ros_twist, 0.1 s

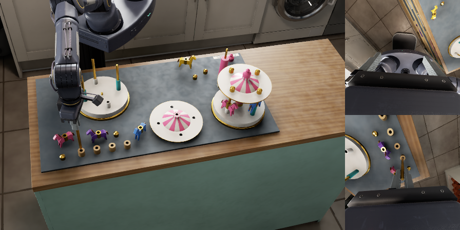R 317 -742 178, -1 0 -100, 32 -95 0, 9. L 304 54 423, 0 0 -100, 0 -100 0, 110. Base. Camera 919 -1418 1276, -24 60 -76, 90 42 6

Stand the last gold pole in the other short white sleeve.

right_twist: {linear: {x: -0.082, y: 0.112, z: 0.085}, angular: {x: 0.00, y: 0.00, z: 0.00}}
right_gripper: {position: 0.000}
left_twist: {linear: {x: 0.000, y: 0.000, z: 0.000}, angular: {x: 0.00, y: 0.00, z: 0.00}}
left_gripper: {position: 0.110}
cmd_vel: {linear: {x: 0.000, y: 0.000}, angular: {z: 0.00}}
